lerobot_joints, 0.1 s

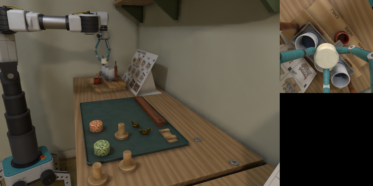R joints 88 34 -81 99 89 -98 -30, 598 -115 209, -1 -1 -100, -10 99 -1, 49, tips 0 -31 199, 27 16 199, -27 16 199. Torso joints 431. Base. Camera -89 -1382 426, 60 74 -32, 78 -63 1
{"j1.pos": 88.4, "j2.pos": 33.6, "j3.pos": -81.2, "j4.pos": 99.4, "j5.pos": 89.4, "j6.pos": -98.4, "j7.pos": -30.2, "grip.pos": 28, "thumb_x.pos": 0.0, "thumb_y.pos": -31.1, "thumb_z.pos": 198.7, "index_x.pos": 26.8, "index_y.pos": 15.5, "index_z.pos": 199.4, "middle_x.pos": -26.9, "middle_y.pos": 15.6, "middle_z.pos": 199.4, "t1.pos": 431.4, "forward.pos": 0.0, "left.pos": 0.0, "turn_left.pos": 0.0}

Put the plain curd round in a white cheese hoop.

{"j1.pos": 89.2, "j2.pos": 23.0, "j3.pos": -81.8, "j4.pos": 87.6, "j5.pos": 87.9, "j6.pos": -97.9, "j7.pos": -32.5, "grip.pos": 20, "thumb_x.pos": 0.0, "thumb_y.pos": -20.5, "thumb_z.pos": 195.8, "index_x.pos": 12.2, "index_y.pos": 7.2, "index_z.pos": 195.1, "middle_x.pos": -12.8, "middle_y.pos": 6.9, "middle_z.pos": 195.4, "t1.pos": 432.3, "forward.pos": 0.0, "left.pos": -0.1, "turn_left.pos": 0.0}
